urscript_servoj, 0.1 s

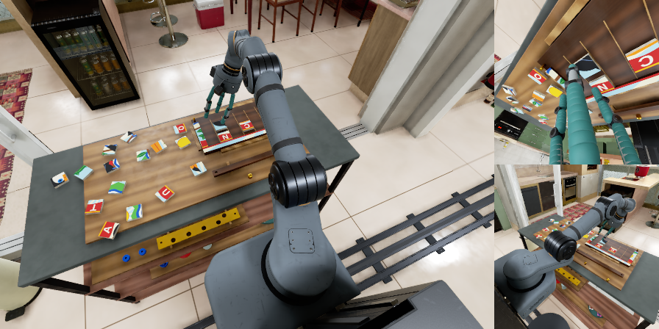R joints 24 -17 65 44 -3 90 -42, 708 -19 96, 1 39 -92, 1 -92 -39, 66. Torso joints 823. Base. Camera 6 141 766, 52 -22 -82, -39 -92 0
servoj([0.4248, -0.2888, 1.1361, 0.7596, -0.0557, 1.5693, -0.7267])
rq_move(123)
set_torso([0.823])
set_base([0.000, 0.000, 0.0000])

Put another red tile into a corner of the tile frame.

servoj([0.4379, -0.3196, 1.1037, 0.8161, -0.0490, 1.5166, -0.6794])
